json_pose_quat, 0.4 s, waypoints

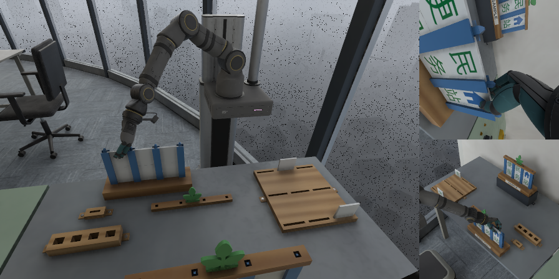R 437 -460 165, 3 -55 -84, 100 2 2, 7, tips 11 27 104, 17 46 105, 3 48 105. Base. Camera 1049 -266 625, -81 14 -57, 16 99 2
{"arm": {"position": [0.437, -0.460, 0.165], "rotation": [0.211, 0.672, 0.683, -0.194], "gripper": 0.007, "thumb": [0.011, 0.027, 0.104], "index": [0.017, 0.046, 0.105], "middle": [0.003, 0.048, 0.105]}, "base": [0.000, 0.000, 0.000]}

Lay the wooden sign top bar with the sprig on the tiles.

{"arm": {"position": [0.461, -0.420, 0.213], "rotation": [0.194, 0.677, 0.687, -0.179], "gripper": 0.052, "thumb": [0.012, 0.003, 0.104], "index": [0.017, 0.074, 0.105], "middle": [0.003, 0.073, 0.105]}}
